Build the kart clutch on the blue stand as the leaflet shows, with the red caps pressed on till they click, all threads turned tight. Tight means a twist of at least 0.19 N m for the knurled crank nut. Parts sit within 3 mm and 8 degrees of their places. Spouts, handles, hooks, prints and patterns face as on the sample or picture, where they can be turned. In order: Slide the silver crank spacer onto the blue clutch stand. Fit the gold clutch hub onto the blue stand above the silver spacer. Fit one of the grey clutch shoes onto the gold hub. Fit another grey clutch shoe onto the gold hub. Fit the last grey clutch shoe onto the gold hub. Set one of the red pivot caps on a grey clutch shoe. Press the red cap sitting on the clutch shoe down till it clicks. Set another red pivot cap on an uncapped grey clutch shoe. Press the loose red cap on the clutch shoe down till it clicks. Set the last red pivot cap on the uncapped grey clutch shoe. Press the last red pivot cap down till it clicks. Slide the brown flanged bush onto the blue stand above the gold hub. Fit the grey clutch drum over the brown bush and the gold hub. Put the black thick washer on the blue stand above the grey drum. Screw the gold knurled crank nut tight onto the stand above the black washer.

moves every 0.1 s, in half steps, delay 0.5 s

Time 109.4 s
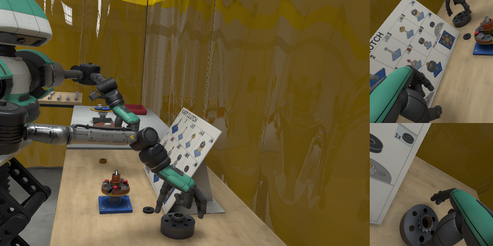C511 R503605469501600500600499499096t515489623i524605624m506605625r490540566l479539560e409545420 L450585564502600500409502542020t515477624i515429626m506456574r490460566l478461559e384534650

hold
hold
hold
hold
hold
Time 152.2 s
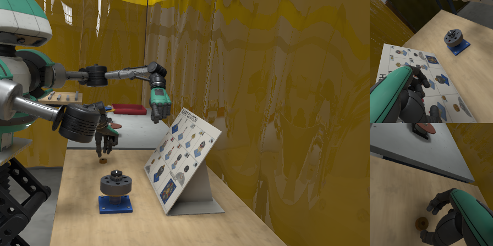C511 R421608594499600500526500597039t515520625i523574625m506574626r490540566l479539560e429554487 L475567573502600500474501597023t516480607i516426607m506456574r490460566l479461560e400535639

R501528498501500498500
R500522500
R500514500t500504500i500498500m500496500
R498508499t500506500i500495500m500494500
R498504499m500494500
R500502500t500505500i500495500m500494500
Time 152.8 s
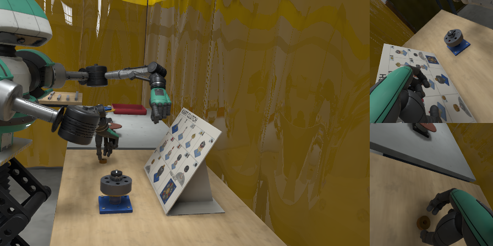C511 R421612594499600500526500596039t515520625i523574625m506574626r490540566l479539560e428557487 L475567573502600500474501597023t516480607i516426607m506456574r490460566l479461560e400535639

Rt500505500i500495500m500494500
Ri500495500m500494500
Rt500501500i500495500m500497500
Rt500505499i500499500m500497499l500500499
Rt501510497i500497499m500496498r500500498l500500498
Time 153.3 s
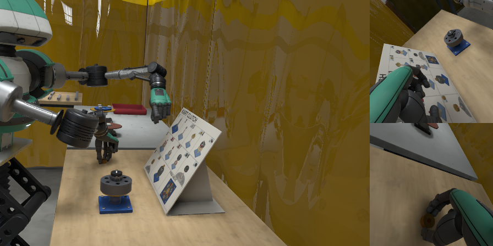C511 R421615594500600500526500597029t515525625i523569625m506568626r490540566l479539560e428558487 L475567573502600500474501597023t516480607i516426607m506456574r490460566l479461560e400535639

R499498497t501516496i499496498m500494497r500500497l501500497
R501488492500498500500i499495498r500500497
R506474483500492500500i499493498m499492497r500500497l501500497
R513464462500482500500r500500497
R520460441500474500500r500500497l500500498e517464438
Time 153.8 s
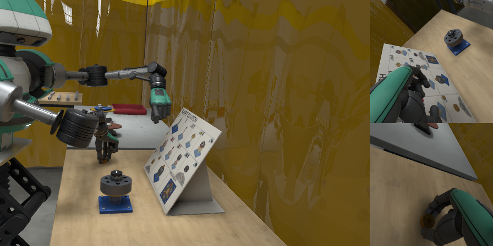C511 R421615595500600500526500597023t515526625i524565626m507564626r490540566l479539559e428558487 L475567573502600500474501597023t516480607i516426607m506456574r490460566l479461560e400535639

R526458424500468500500r500500497l500500498
R528458414500464500500
R530462408499462502500r500501497l500501498
R530464408499462502500
R530466408499462502500
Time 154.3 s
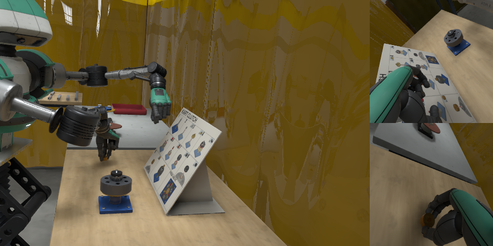C511 R424609587500600500514500599022t515528624i524566625m506564625r490540561l479539555e431553478 L475567573502600500474501597023t516480607i516426607m506456574r490460566l479461560e400535639

R529468408500460500500r499501499l500501499
R529468406500460500500
R531470407497462501500e482488448
R531470407497462501500r500501499l500501499e483486455
R531468407499460502500e484488462
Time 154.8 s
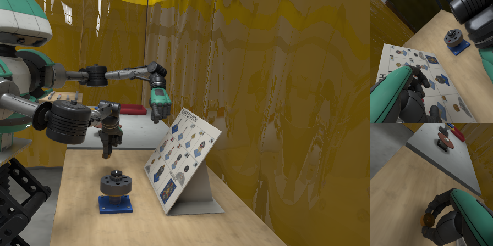C511 R432599563500600500481500598022t515528625i524566625m506564625r490541557l479540552e430548456 L475567573502600500474501597023t516480607i516426607m506456574r490460566l479461560e400535639

R531470407499460502500e484490467
R531470407497462501500e486488472
R532474405497462501500e487488475
R532474405497462501500e488488477
R531478407498462499500e492486483
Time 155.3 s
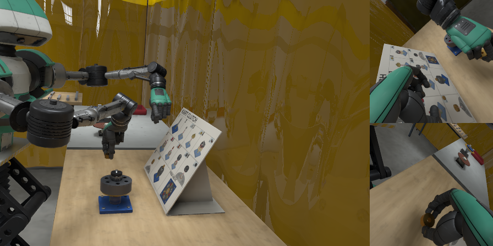C511 R440591538501600501447500585021t515528625i524566625m506564625r490542556l478542551e425546441 L475567573502600500474501597023t516480607i516426607m506456574r490460566l479461560e400535639

R530482410500464500500e493488486
R525490421499468502500e492492488
R521498435497474501500
R516510455497482501500
R510516474497488501500
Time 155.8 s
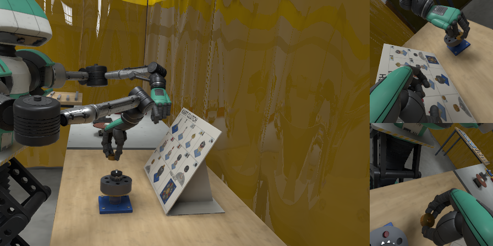C511 R449584513501600501421500561021t515528625i524566625m506564625r490542556l478542551e421542434 L475567573502600500474501597023t516480607i516426607m506456574r490460566l479461560e400535639

R503512488
R500504496498498499500
hold
hold
hold
